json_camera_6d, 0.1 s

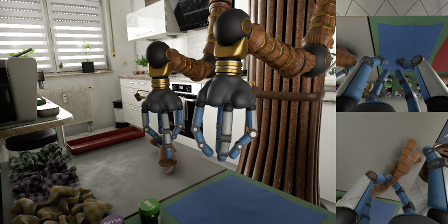R -12 96 775, 6 97 22, 99 -9 11, 1, tips 0 -11 175, 116 0 177, -1 10 173, -116 0 176. L 127 92 549, -5 99 14, 99 7 -14, 34, tips 0 27 179, 27 0 179, 0 -27 179, -26 0 179. Base. Camera 1100, -5 -97 -22
{"right": {"position": [-0.012, 0.096, 0.775], "rotation": [-0.124, -0.212, 0.969, 0.990, -0.087, 0.108], "gripper": 0.001, "thumb": [0.000, -0.011, 0.175], "index": [0.116, 0.000, 0.177], "middle": [-0.001, 0.010, 0.173], "ring": [-0.116, 0.000, 0.176]}, "left": {"position": [0.127, 0.092, 0.549], "rotation": [0.147, -0.129, 0.981, 0.988, 0.074, -0.138], "gripper": 0.034, "thumb": [0.000, 0.027, 0.179], "index": [0.027, 0.000, 0.179], "middle": [0.000, -0.027, 0.179], "ring": [-0.026, 0.000, 0.179]}, "base": [0.000, 0.000, 0.000]}

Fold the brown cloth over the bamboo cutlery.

{"right": {"position": [-0.010, 0.097, 0.777], "rotation": [-0.253, -0.200, 0.947, 0.966, -0.105, 0.236], "gripper": 0.000, "thumb": [0.000, -0.006, 0.172], "index": [0.116, 0.000, 0.177], "middle": [0.000, 0.004, 0.170], "ring": [-0.117, 0.000, 0.176]}, "left": {"position": [0.127, 0.092, 0.549], "rotation": [0.147, -0.129, 0.981, 0.988, 0.074, -0.138], "gripper": 0.034, "thumb": [0.000, 0.027, 0.179], "index": [0.028, 0.000, 0.179], "middle": [0.000, -0.027, 0.179], "ring": [-0.027, 0.000, 0.179]}, "base": [0.000, 0.000, 0.000]}
